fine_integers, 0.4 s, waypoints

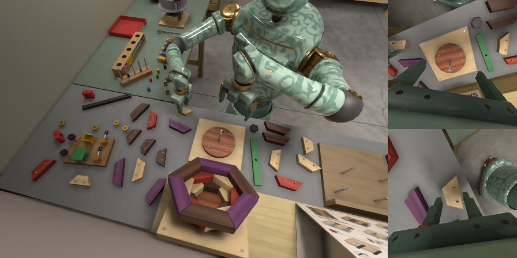R 550 -109 47, 0 1 -100, -95 -30 0, 45. L 498 137 236, 1 0 -100, -4 100 0, 110. Base. Camera 882 345 790, -33 -38 -87, -74 67 -1
54987,-10948,4668,-25302,18567,80,4491,49800,13712,23568,-651,31328,-40,11000,0,0,0

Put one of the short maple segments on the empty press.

54986,-10934,2971,-25286,18686,73,4491,49743,13703,23602,-692,31405,-3,11000,0,0,0
